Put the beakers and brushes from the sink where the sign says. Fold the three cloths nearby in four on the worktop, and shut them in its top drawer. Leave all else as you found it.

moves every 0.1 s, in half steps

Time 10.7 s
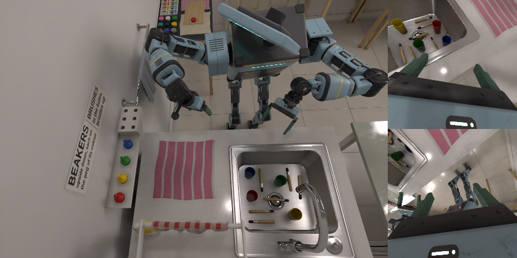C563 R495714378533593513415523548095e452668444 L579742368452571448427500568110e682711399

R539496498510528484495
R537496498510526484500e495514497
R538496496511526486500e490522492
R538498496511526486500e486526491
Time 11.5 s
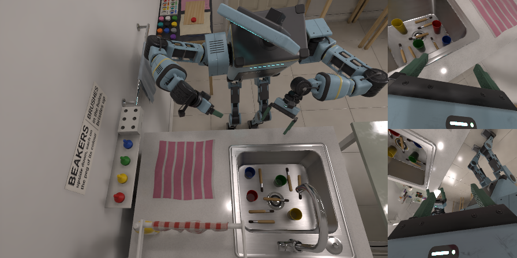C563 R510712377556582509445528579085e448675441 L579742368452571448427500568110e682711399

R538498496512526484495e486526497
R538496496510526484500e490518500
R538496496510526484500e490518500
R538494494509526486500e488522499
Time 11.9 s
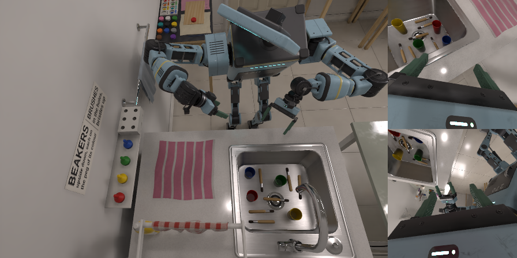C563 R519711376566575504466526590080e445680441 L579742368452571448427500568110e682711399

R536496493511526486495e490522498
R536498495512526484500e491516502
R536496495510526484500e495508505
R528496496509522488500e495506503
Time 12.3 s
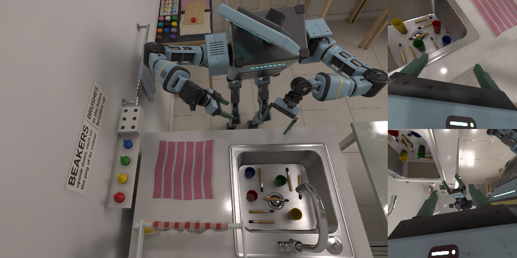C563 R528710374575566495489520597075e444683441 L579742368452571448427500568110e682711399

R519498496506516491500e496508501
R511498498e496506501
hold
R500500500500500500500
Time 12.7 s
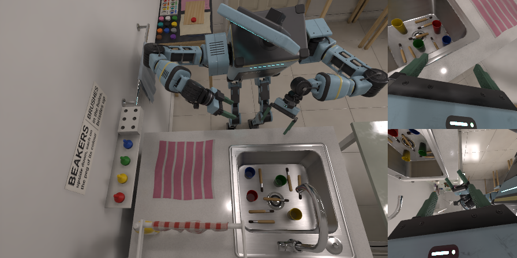C563 R530710374577563491497517598075e443684441 L579742368452571448427500568110e682711399

hold
B501500500
B507501497
B519501492
B533502487
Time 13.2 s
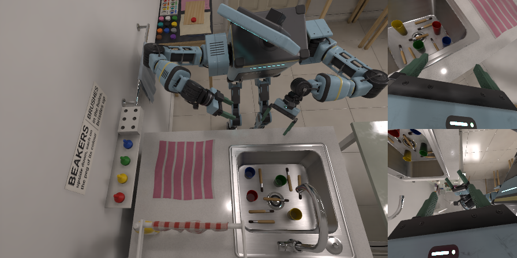C563 R530709372577563490498518598075e443684439 L578742366451570448427500569110e682711395

B545503483
B555504479
B560503477
B562503475
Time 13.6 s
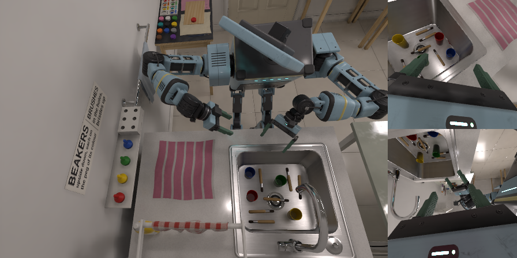C563 R525710352576563486504517598075e443684425 L573742343448570452431500573110e678711367

B561503476
B556503478
B548503481
B538503485
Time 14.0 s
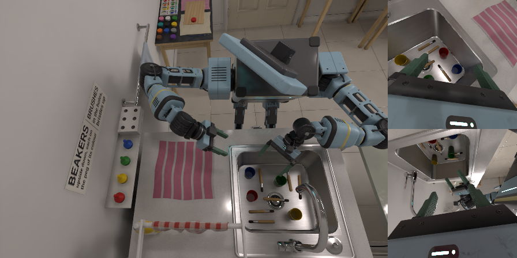C563 R519710331575563481511517598075e442684410 L566742318445571455436499577110e673711336

B525502490
B511501495
hold
hold
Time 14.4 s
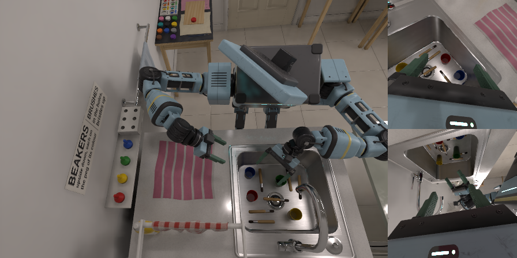C563 R517710325575563479513517598075e441684405 L564742312444571457438499579110e671711327

hold
hold
hold
hold
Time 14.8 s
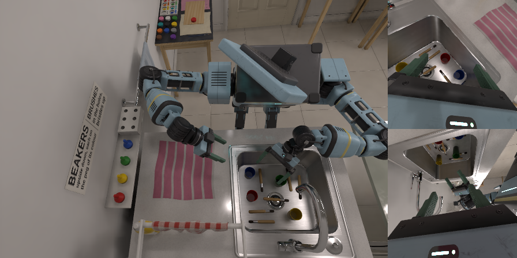C563 R517710326575563479513517598075e441684406 L564742313444571456438500578110e671711328

hold
L497512497501506496494
L493528494504512493489
L490544492507518487500
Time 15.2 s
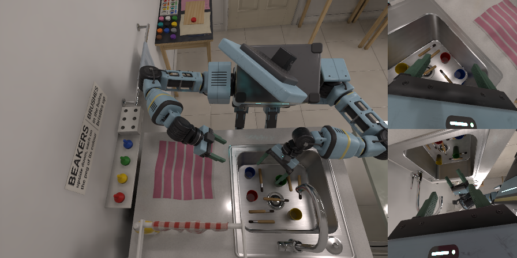C563 R517710326575563479513517598075e441684406 L563744312444572458440500580099e670712327

L490554490508522483494
L488558489508524481500
L488560489508526481495
L488560489508526481500
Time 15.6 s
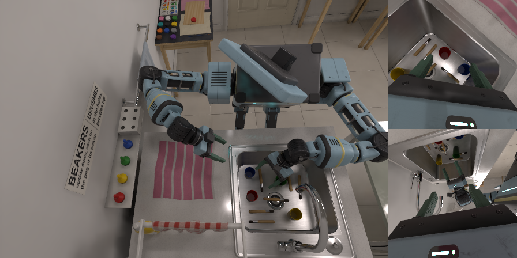C563 R517710326575563479513517598075e441684406 L560757310449582474457502590088e666716325

L488558487508526481494e469510491
L490558488506524481500
L488558487506524481500
L486560487508524481500
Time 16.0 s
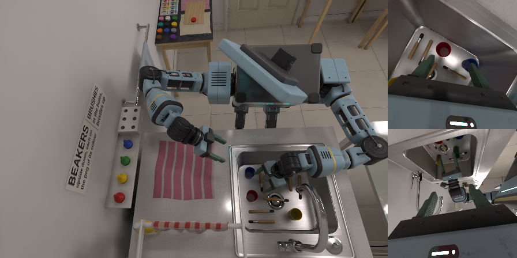C563 R517710326575563479513517598075e441684406 L558768307456589486472502596082e658719324

L483558482506524483500
L477560473504522482500
L470562467504520482503
L470560467501518484500
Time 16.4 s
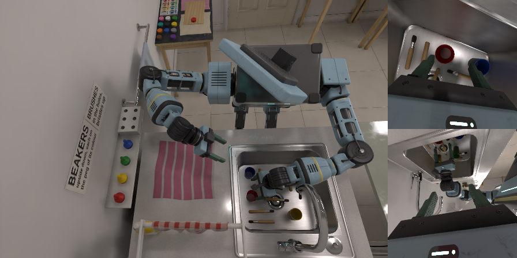C563 R517710326575563479513517598075e441684406 L553783301468595498491500600085e645725322

L475558472501514488495e438518503
L485556483499508494500
L495552493
L500542500498500500500
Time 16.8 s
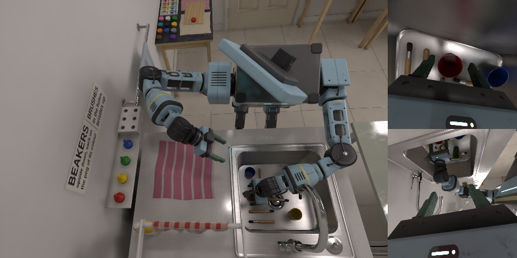C563 R517710326575563479513517598075e441684406 L549794297474597500499499600080e636730323

L500528500
L500514500
hold
hold
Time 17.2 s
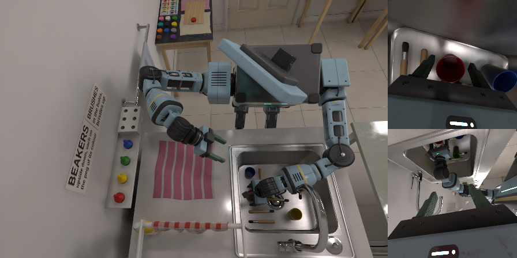C563 R517710326575563479513517598075e441684406 L549799297474597499498500600080e635732323

L503496497500500500497
L505492495
L505494495500500500497
hold
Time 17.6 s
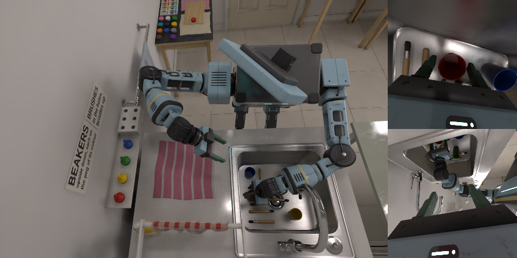C563 R517710326575563479513517598075e441684406 L550798296474597499499500600074e636732323

L500500500500500500497
hold
L500500500500500500497
hold
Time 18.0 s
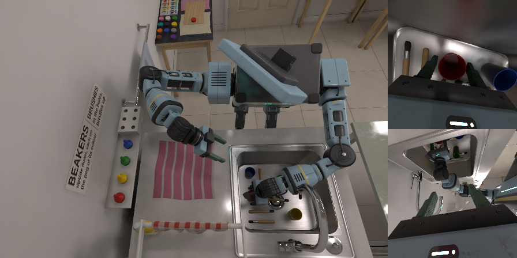C563 R517710326575563479513517598075e441684406 L550798296474597499499500600068e636732323

L500500500500500500497
hold
L500500500500500500497
hold
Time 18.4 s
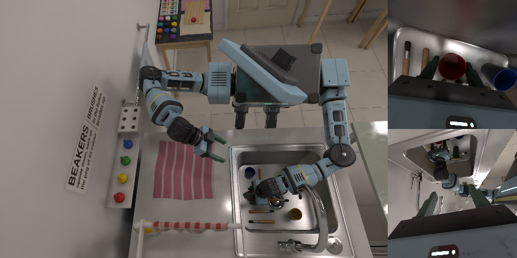C563 R517710326575563479513517598075e441684406 L550798296474597499499500600062e636732323

L500500500500500500497
hold
L500500500500500500497
hold
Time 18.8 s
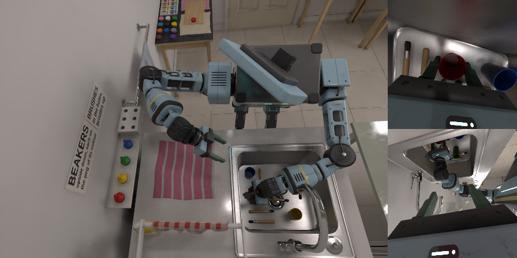C563 R517710326575563479513517598075e441684406 L550798296474597499499500600055e636732323

L500500500500500500497
hold
L500500500500500500497
L502486500500500500497
L503468503500500500497
L507444508502498502500
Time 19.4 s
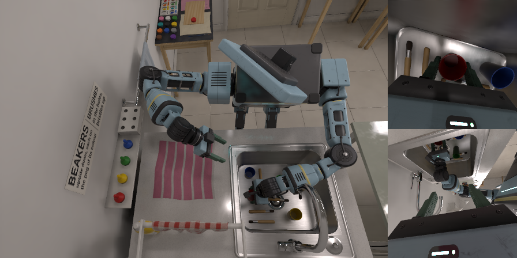C563 R517710326575563479513517598075e441684406 L551795297474597499498500600055e637730323

L509426514501498504497e526458493
L513422525502494509500
L517424536505488515500
L519426545506486520500
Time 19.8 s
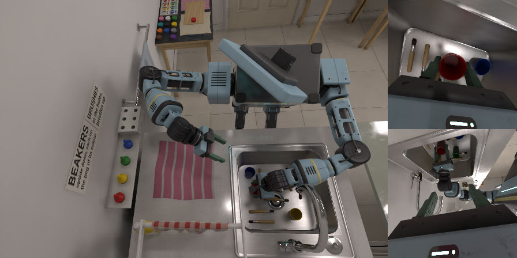C563 R517710326575563479513517598075e441684406 L553779302467594500493498600055e646723322

L519426547506486522500
L515432544510484521500e562480507
L511438537514484521500
L502446529516484520500
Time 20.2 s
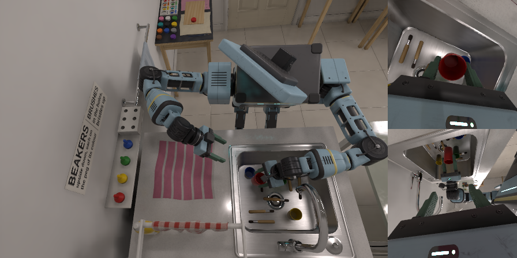C563 R517710326575563479513517598075e441684406 L557764312453588501483490598055e659719324

L493454521521486519500
L488460516523486519500
L489460514523484519500
L488460516523484519500
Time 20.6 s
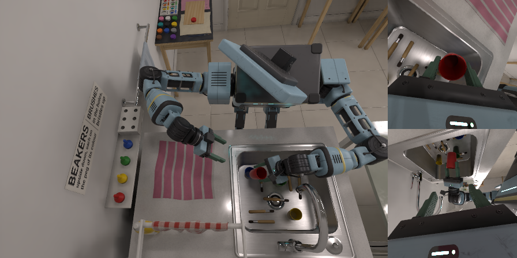C563 R517710326575563479513517598075e441684406 L555755315442581507475475593055e663720325

L488458516524486520500
L489458514524486520500e515506505
L489460514523484519500
L489460514523484519500
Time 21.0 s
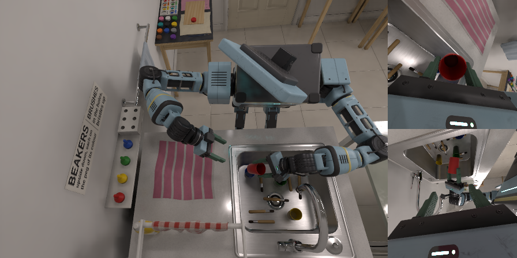C563 R517710326575563479513517598075e441684406 L552745319428568513470453583055e667722326

L489460514523486519500
L487458512523486519500
L487460512523484519500
L484464507520482521500
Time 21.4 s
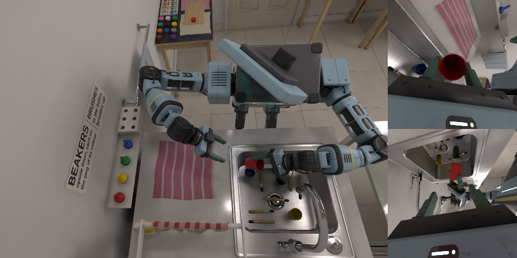C563 R517710326575563479513517598075e441684406 L550738321419557515469437572055e669724327

L483466505520482521500
L481470502520482521500e507508504
L480472500518482520500e508502502
L480472500518482520500
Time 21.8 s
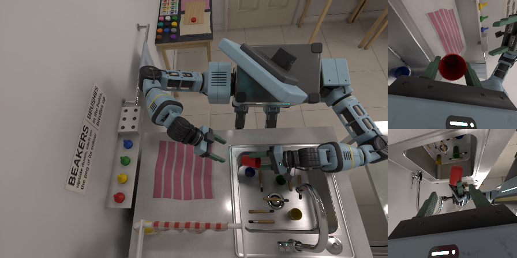C563 R517710326575563479513517598075e441684406 L546730322409540509471422555055e671726327

L480470498518482520500
L482470498518482522500
L482472498518482520500
L482472500520482521500
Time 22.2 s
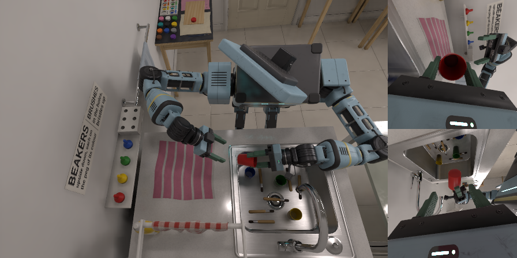C563 R517710326575563479513517598075e441684406 L542724322403525501478411540055e670726327

L482470500520482521500
L482472500518482520500
L482470498518480520500
L486476497517484518500
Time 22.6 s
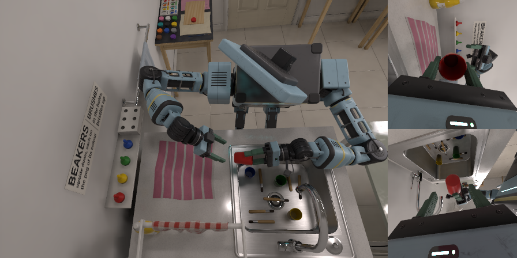C563 R517710326575563479513517598075e441684406 L538717322401510491488404525055e666736327

L491482496513488515500
L495488497508492510500
hold
hold
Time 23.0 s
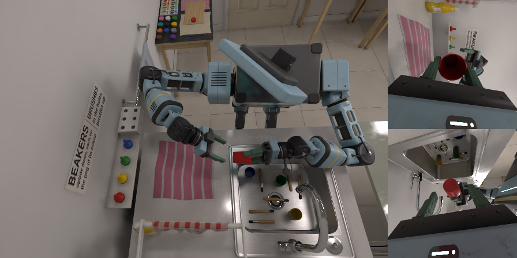C563 R517710326575563479513517598075e441684406 L536714321401504485493402518055e662744328

hold
R513504495
R529508488e509488477
R547512481e512488464
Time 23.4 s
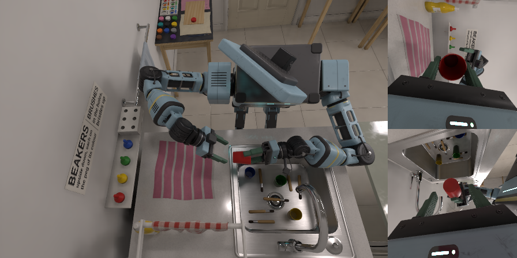C563 R519711325575563479513517598075e442683403 L536714322401504485494402518055e662744329

R556516479e513490456
R553524483e513496458
R544526487e511498466
R531524490500500500500e507500475
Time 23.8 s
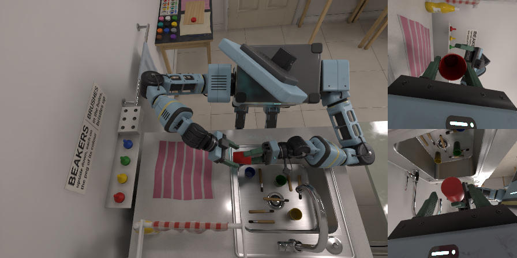C563 R530715321574563479513517598075e445681395 L536715321401504485494402518055e662744329

R522516494e504502482
R511510498e502502492
hold
hold
